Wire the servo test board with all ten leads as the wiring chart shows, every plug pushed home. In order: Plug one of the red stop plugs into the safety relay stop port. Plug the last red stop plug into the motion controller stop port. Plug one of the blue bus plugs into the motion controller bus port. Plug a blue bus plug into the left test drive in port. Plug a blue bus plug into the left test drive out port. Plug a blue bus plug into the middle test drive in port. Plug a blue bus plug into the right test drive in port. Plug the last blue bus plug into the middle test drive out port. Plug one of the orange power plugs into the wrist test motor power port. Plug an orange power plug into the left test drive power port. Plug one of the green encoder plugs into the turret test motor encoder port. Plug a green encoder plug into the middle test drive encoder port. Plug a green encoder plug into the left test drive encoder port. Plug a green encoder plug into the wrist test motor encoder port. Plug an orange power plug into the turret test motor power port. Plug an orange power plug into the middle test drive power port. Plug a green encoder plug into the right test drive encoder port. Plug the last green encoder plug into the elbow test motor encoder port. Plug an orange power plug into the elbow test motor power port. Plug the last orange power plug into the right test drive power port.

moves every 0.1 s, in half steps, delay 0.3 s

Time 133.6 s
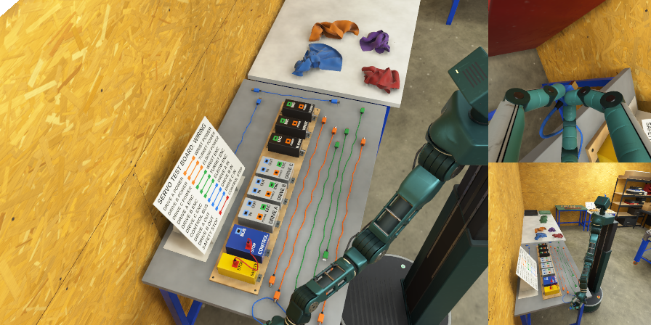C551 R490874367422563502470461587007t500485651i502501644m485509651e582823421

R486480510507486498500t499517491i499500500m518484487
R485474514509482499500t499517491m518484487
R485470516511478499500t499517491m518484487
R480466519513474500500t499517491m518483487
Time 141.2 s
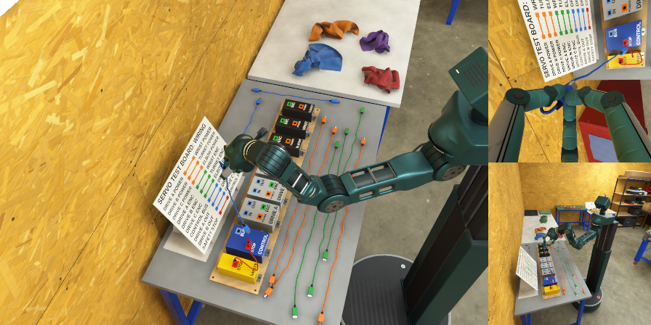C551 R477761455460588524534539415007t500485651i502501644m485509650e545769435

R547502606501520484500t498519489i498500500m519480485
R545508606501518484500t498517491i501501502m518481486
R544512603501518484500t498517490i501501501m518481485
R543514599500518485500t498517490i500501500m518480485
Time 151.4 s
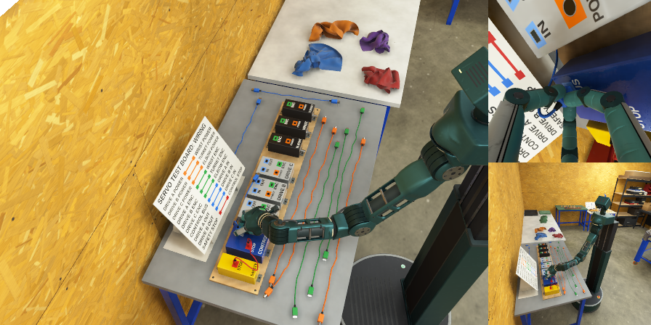C551 R479868464446582520511530405005t500485650i501500642m485509650e576828447

R500500500i501500500m499500500
Rt500499500i502501500m499500500
Rt500499500m499501500
Rt500498500i503502501m499501500
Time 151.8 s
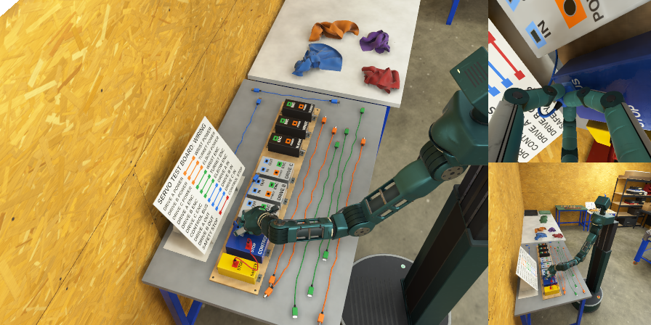C551 R479868464447583519511530405008t500483651i501500642m484509651e576828447

R500496500
R502490499t500499499m499501499
R507480496
R512470495i502501501
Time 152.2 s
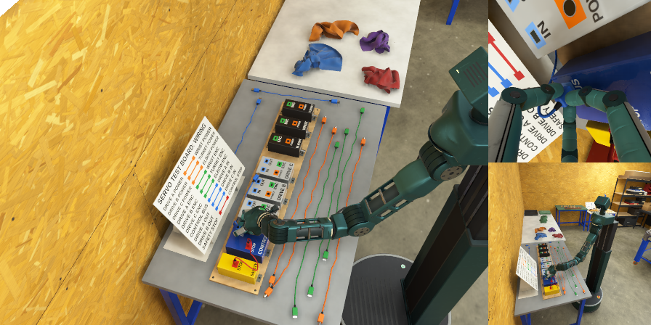C551 R479868464447583519512530405012t500481651i503502643m482510651e576828447

R516464495t500498501i509505505m499500501
R516462495t500496502i512507507m499501502
R512470495t500496502i512507507m498501502
R507480496i509505504
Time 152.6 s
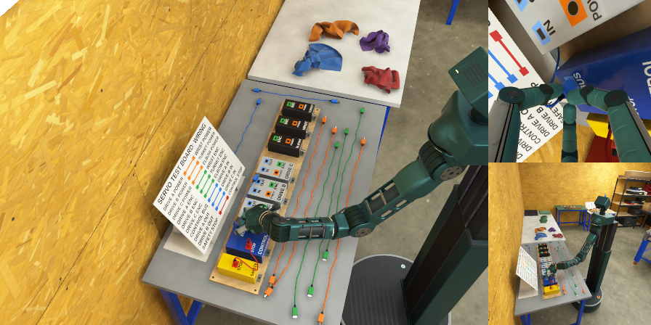C551 R481863463447583519512530405015t500481650i505503644m481511650e577829447

R505490497
Ri503502501
Ri502501501
hold
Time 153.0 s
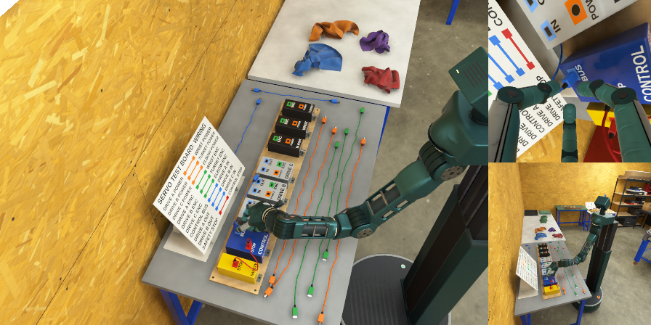C551 R483857462447583519512530405029t500477652i518511651m480512652e578830447

hold
R503498503498504501500t500502500i497498499m503498499
R506496506494510506500t500509497i488493495m512493495
R511494512490520512500t500503499i495497498m505497498
R518492518484530518500t500509496i488493494m512493494
R522492523478538523500t500495502i506504503m494504503
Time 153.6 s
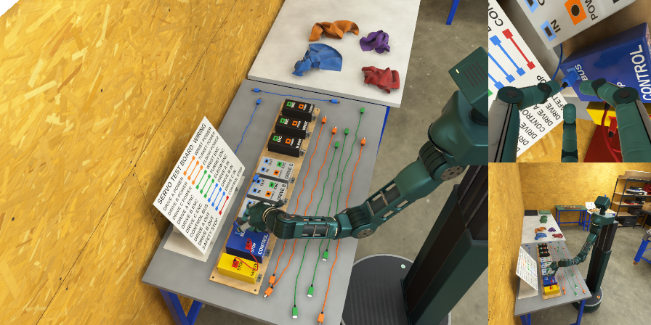C551 R483857462447583519511529405030t500477652i520512652m480512652e579830447

R525492527475542528500
R527492527472544529500t500494503
R525490527472546529500
R523492528474546530500
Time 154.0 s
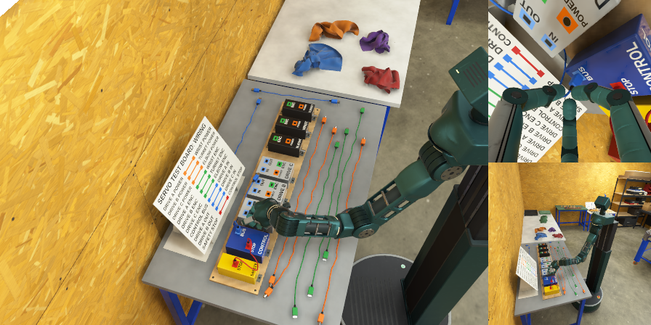C551 R487855466441578521488518402011t500484650i511506648m489506648e581831448

R518492529474546530500
R517494528474544530500
R512494529474544530500
R512496529474544530500
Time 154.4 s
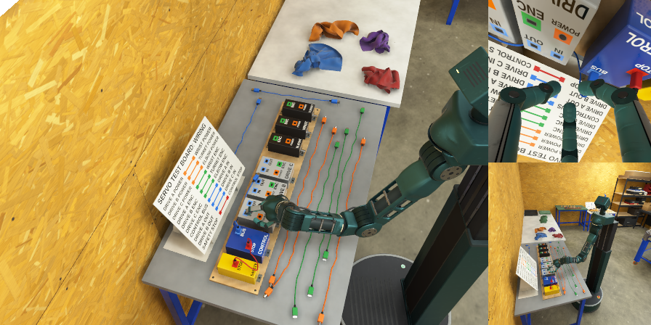C551 R492853472433569527455492411028t500478653i519511652m481511652e584834450

R508494528474544532500
R506496527474544532500
R504496528476546532500
R502496528476546532500
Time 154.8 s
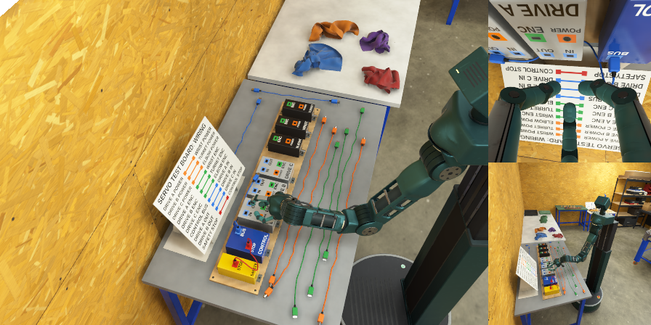C551 R494852478429560538434464433028t500478653i519511652m481511652e585834452

R500496527476544532500
R498496527476544532500
R498496527477546533500
R496496526477546533500
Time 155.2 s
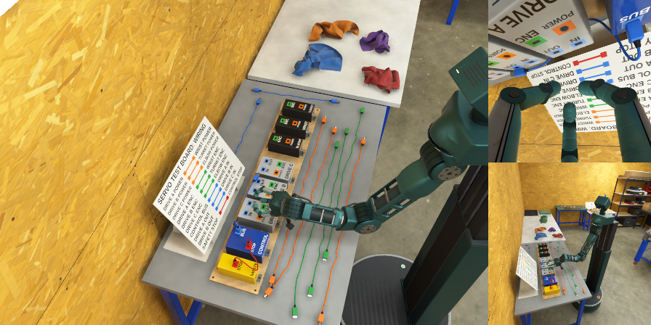C551 R495850484431551551429438466028t500478653i519511652m481511652e584834453

R496498526478546531500
R494498525480546532500
R494500525480546532500
R494500525481548534500
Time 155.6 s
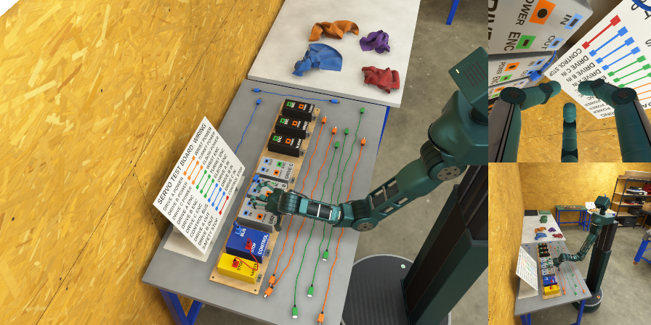C551 R495850491439545565441419501028t500478653i519511652m481511652e582833455

R492502525482548532500
R491502522482548532500
R492504520484548533500
R491506522486548533500
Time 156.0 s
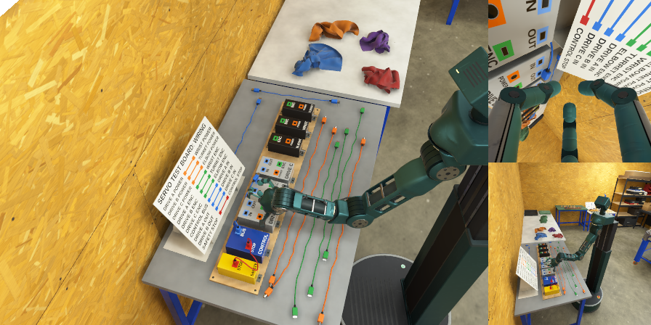C551 R494850496453543577467410530028t500478653i519511652m481511652e578830457

R491506522486548533500
R491506522486548533500
R492508520486548533500
R492510520486548533500
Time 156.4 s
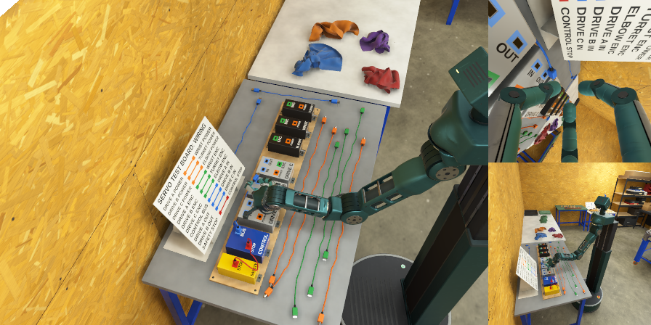C551 R493851501472544585503411546028t500478653i519511652m481511652e573826458

R491510522488548534500
R491512522489548534500
R493514523489548534500
R494516521489548534500
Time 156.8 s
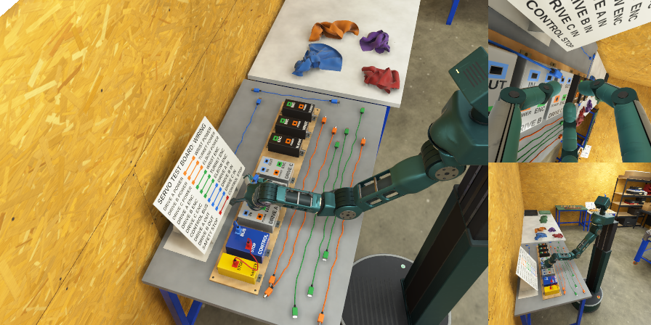C551 R491852506493549587540422547028t500478653i519511652m481511652e568821460

R493518523489548534500
R494520521488544532500
R494520519489540530500
R497518516492532525500
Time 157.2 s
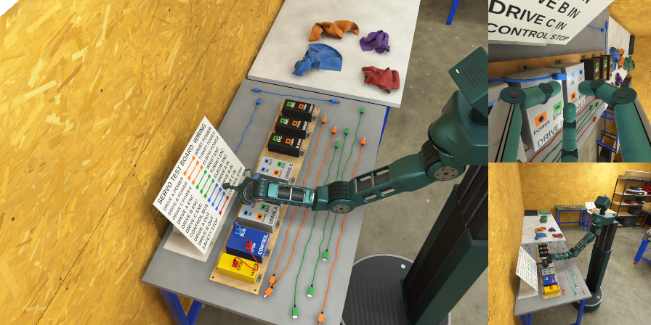C551 R490855511511556582573439532028t500478653i519511652m481511652e563815463

R498512512495524517500
R498508506497512510500
R498502501498504506500
hold
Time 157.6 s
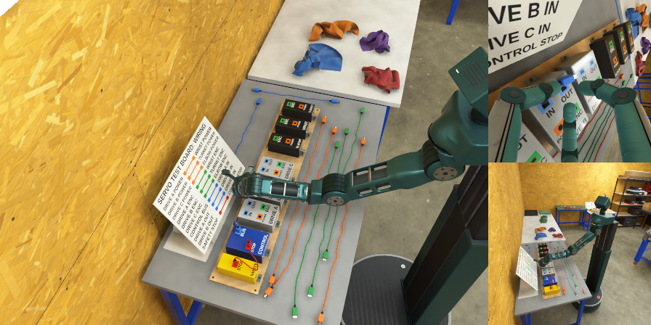C551 R489860515521565573590458511028t500478653i519511652m481511652e558809466

hold
R503504505
R505508512502498499500
R508514523
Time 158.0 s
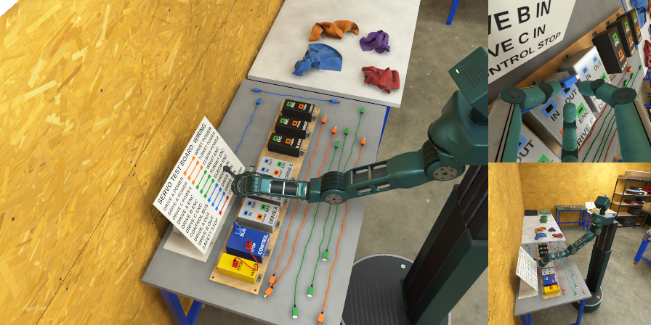C551 R489861515522568570593463506028t500478653i519511652m481511652e558808467

R510518530502496501500
R510520528
R508520521500498500500
R504516514
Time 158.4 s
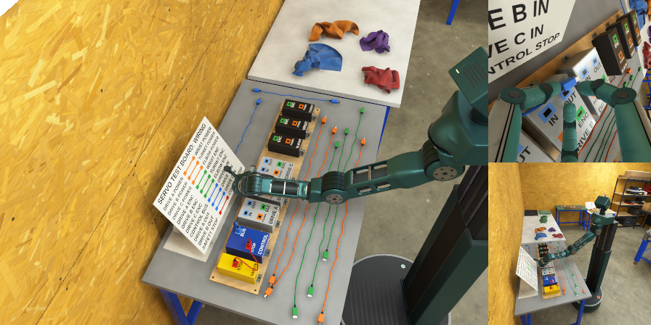C551 R490863518522567571592463507028t500478653i519511652m481511652e558809468

R502512507t500503500i498499500m502499500
R501506502t500505500i496498500m504498500
R500506500t500505500
R500506500t500501500i499500500m501500500
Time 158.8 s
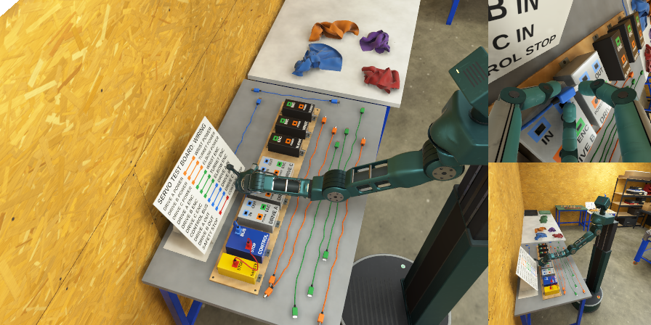C551 R492867523521566572592463508028t500478653i519511652m481511652e560810470

R500506500t500507497i491495496m508495496
Rt500513494i484491492m515491492
Rt500515493i482490490m517490490
Rt500514493i484491490m517490490
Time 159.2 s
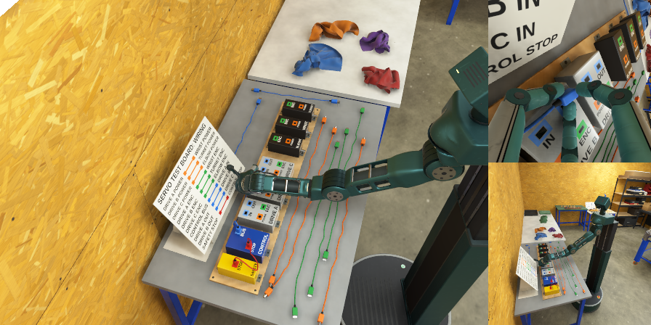C551 R492868523520566572592463508020t500483653i516509652m485509652e560810470

Rt500520489i478487484m524486483
Rt500522486i475486480m528484478
R499500498t500522486i476486482m529483478
R497496495
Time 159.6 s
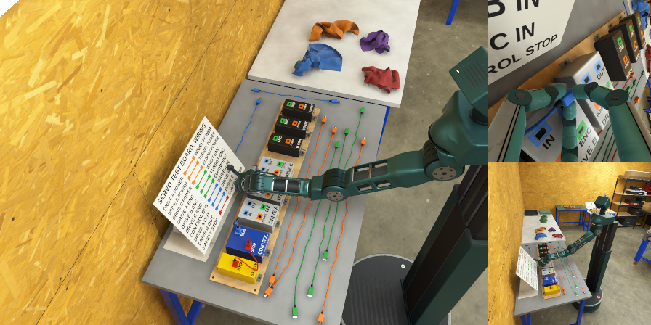C551 R492868523520566572592463508012t500486651i511506650m487508651e559810470

R496486493i479488484m529483477
R495472490i481489486m529482477
R493460489t500516491i489495493m524485483
R493456489t500514492i492496495m521486485
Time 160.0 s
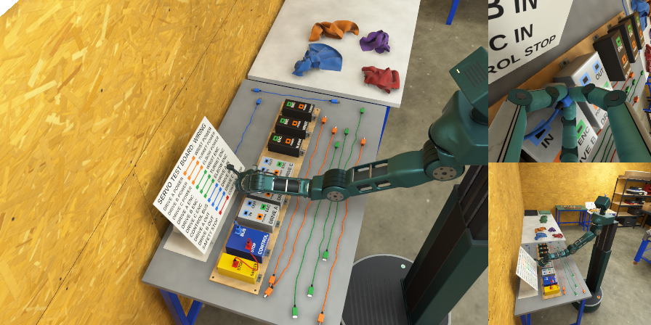C551 R492867523520566572592463508008t500487651i507504648m487508651e560810470

R495460490i492496495m521486485
R496472493i492496496m521486485
R497486497t499515492i492497496m521485485
R498494499t499515492i492497496m521485485
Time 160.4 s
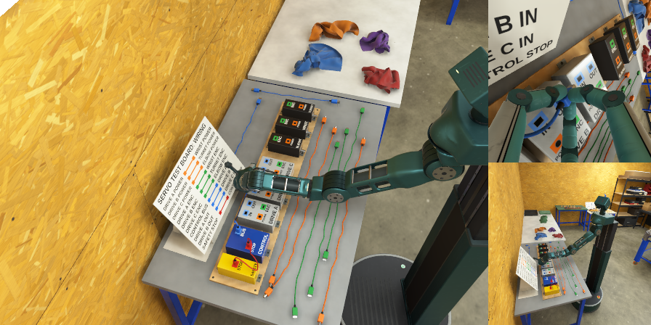C551 R490860521520567572592463508007t500487651i506503647m487508651e560810469

Rt499515491i491497495m521485484
Rt499516491i491496495m522484484
Rt499516491i490496495m522484483
R497494495496500501500t499517490i490496494m523483482
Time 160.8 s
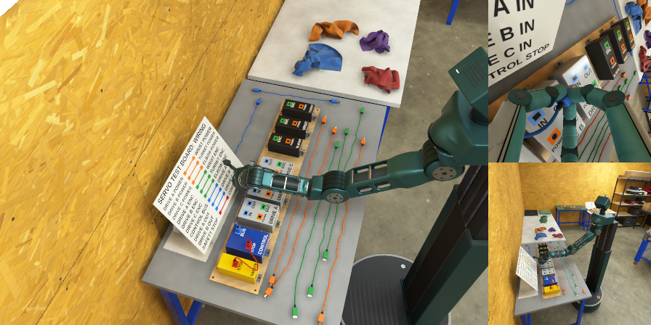C551 R490856520520567572592463508007t500487651i506503648m487508651e559810468

R494484486491502501500t499518490i489496494m523482482
R488466471482504505500t499518490i490496494m523482481
R480446454470506508500t499518490i490496494m524482481
R474430442462504509500t499519489i489496493m525481479
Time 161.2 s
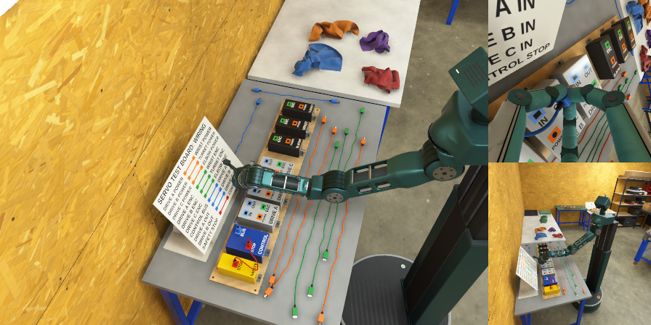C551 R489855519520568570593463509007t500487651i506503648m487508651e559810469

R470420432455504509500t499521487i486494491m528479476
R468418427453500511500t499522486i485493490m529478474
R466418427452498513500t498522486i485494491m529478474
R461428430451496516500t498522486i486494491m529478473
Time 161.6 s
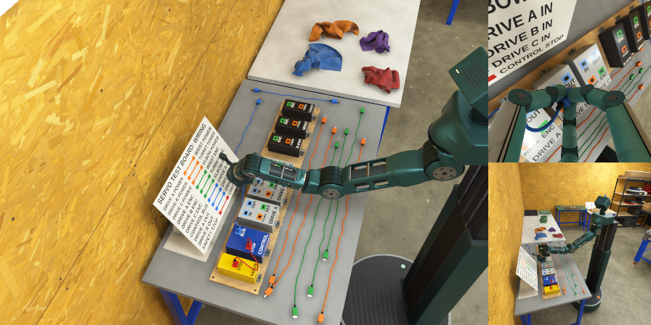C551 R485844508518583553595471514007t500487651i506503648m487508651e556805469

R451440433452494521500t498522486i486494491m529478473
R450470445451492523500t498522486i486494492m530478473
R449504461451492525500t498522486i487495492m530477473
R463540491453498525500t498522486i487495492m530477472
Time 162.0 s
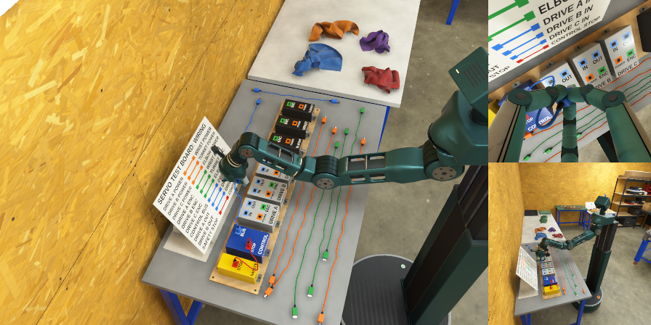C551 R475827490506598518596490524007t500487651i506503648m487508651e550791472

R482572518453502523500t498523485i487495492m530477472
R505590533458506521500t498523485i487495492m529477472
R522590536466508517500t498523486i488496493m529477473
R535578523476508509500t498523485i488496493m529477472
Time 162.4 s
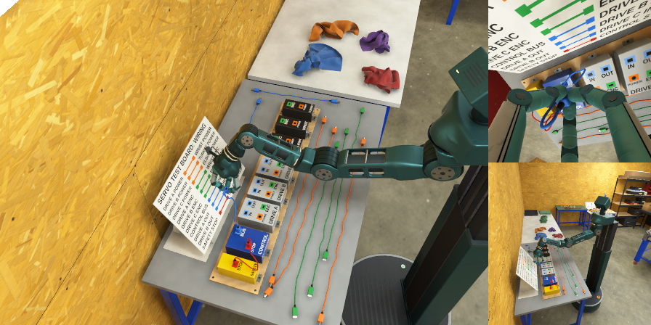C551 R467831484491599488595512527007t500487651i506503648m487507651e550790477

R544560507486504506500t498523485i488496493m529477472
R546548493t498523485i489496494m529477472
R543542488t498523485i489497494m529477472
R538536486t498523485i489497494m529477472
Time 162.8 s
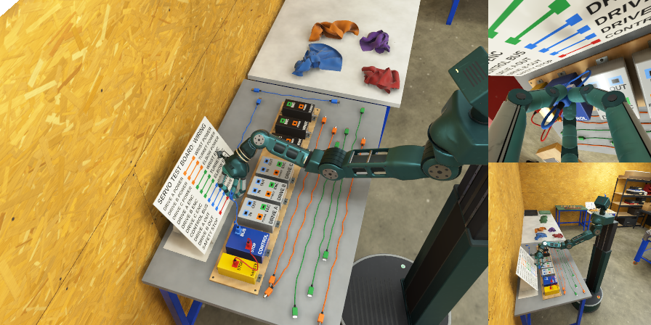C551 R472847490481592467595526518007t500487650i506503648m487507651e559802486

R530530490t498523485i489497494m529476472
R521524494t498523485i490497495m529476472
R512516495t498523485i490498495m529476472
R505508497t498523485i490498495m529476472
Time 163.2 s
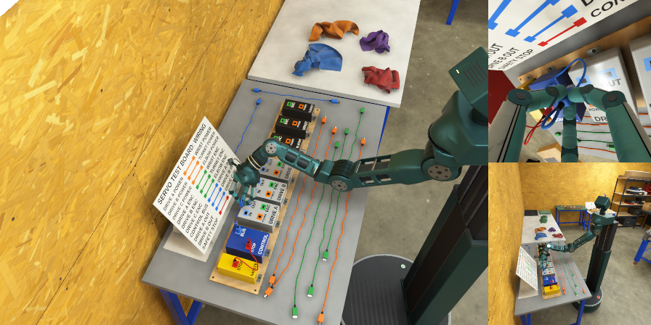C551 R480856487479592466594528518007t500487650i506503648m487507651e568815484

Rt498523485i491498496m529476472
Rt498523485i491498496m529476472
Rt498523485i491499496m529476471
Rt498523485i491499496m529476471
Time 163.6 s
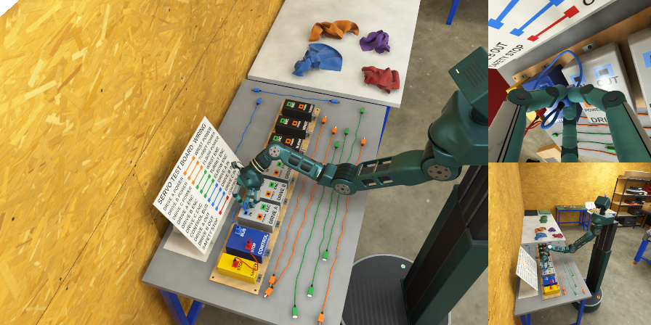C551 R483859487480592466594528518007t500487650i506503648m487507651e571819482

R498502499t498523485i492499496m528476471
R497506497503500497500t497523486i492499497m528476472
R494510494506500495500t497523485i492499497m528476472
R492512493506500495500t500522487i479488483m529483479
R493514496
R496514499
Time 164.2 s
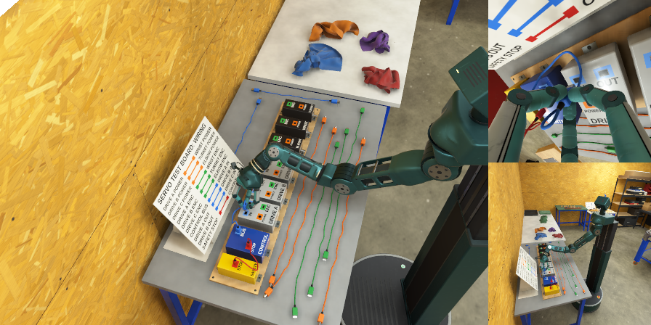C551 R482860486481592467595526518007t500487650i506503648m487507651e570818482

R500512500
R500510500t500521488i482489485m527484480
R502510501t500516492i487493491m522488486
hold
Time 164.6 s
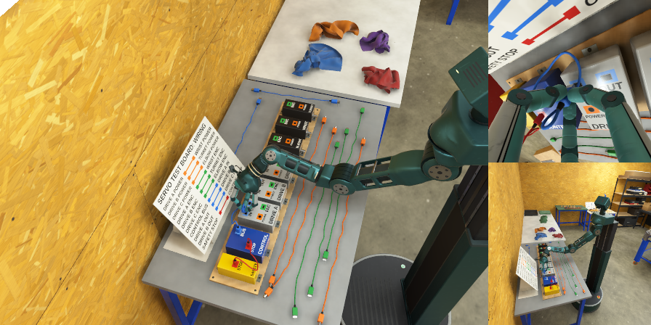C551 R481863486483593469595524519006t500487651i505503648m487508651e569817481

R505502504
R510500507t500517491
R515500511
R517500512
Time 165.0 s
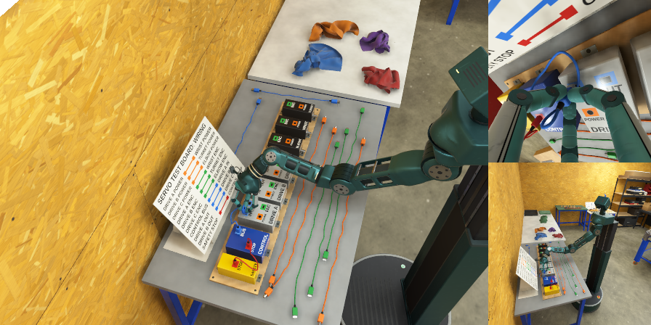C551 R481864486482593469595524519007t500487651i505503648m487508652e569817481

R515500511
R514500508
R508500507
hold
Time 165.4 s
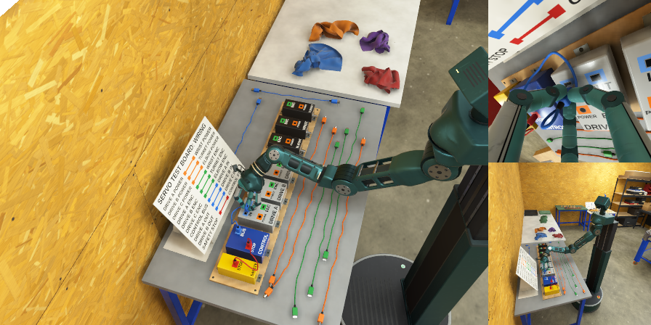C551 R485864488482593469595524519007t500487651i505503648m487508652e571819482

R494498498
R488496492
R485496489
R486498490
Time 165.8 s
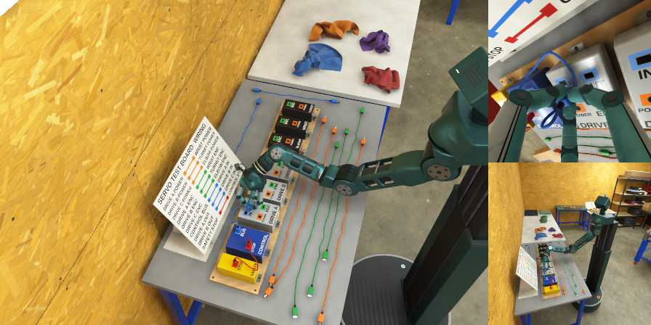C551 R486864489482593469595524519007t500487651i505503648m487508652e573820482

R492498491
hold
hold
hold
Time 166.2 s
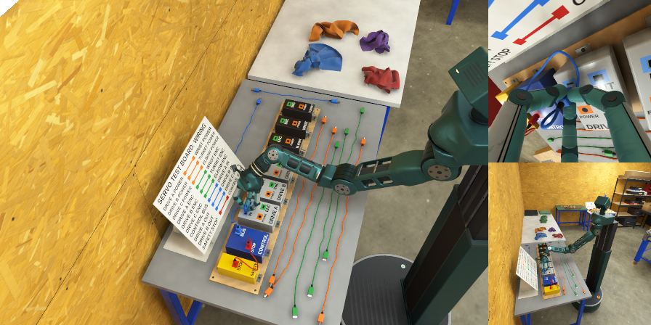C551 R483864487483593469595524519007t500487651i505503648m487508652e570818482

hold
R498490499504498499500
R496476499509496497500
R493454496514492494500
R489436495521490492500
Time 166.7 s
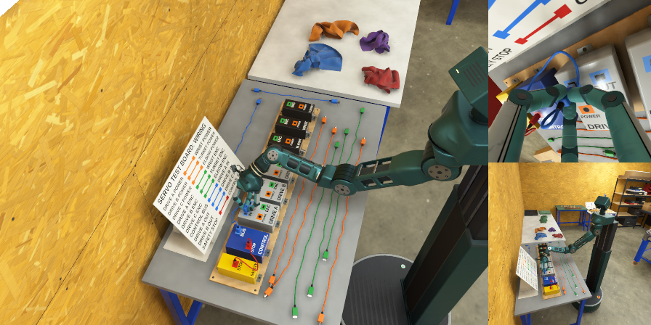C551 R483863487483593469595524519007t500487651i505503648m487508652e570818482

R481422492528490490500
R476416491532492491500
R467418486533494493500
R461422484535494494500
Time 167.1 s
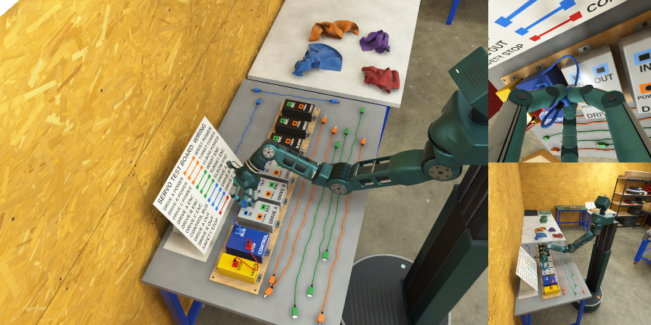C551 R481853486488597481595517527007t500487651i505503648m487508652e566815480

R455424482535496496500
R451428481536496498500
R451436483533498502500t500518490i485491489m524486484
R457450485528498504500t500519489i484491488m525485483
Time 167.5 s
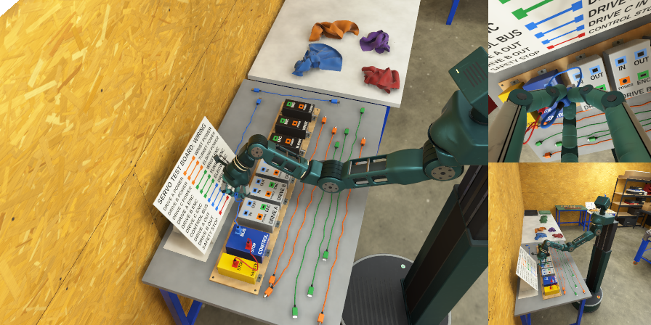C551 R474836484493600505594504534007t500487651i505503648m487508652e556804474

R469478491511500505500
R485510495493500504500t500520488i483490486m527485481
R499542504475502505500
R512566510462504507500
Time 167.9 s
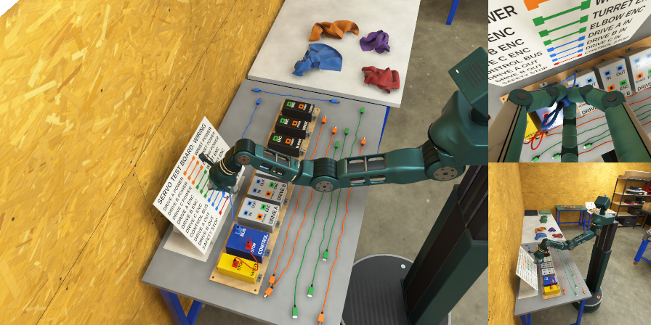C551 R465824481492596526593498536007t500487651i505503648m487508652e548790466

R519576512454506507500t500521487i481489485m528484479
R523576513452508506500t500523486i480489484m529483478
R528574513454508507500
R532568512458508506500t500517491i486492490m523487485
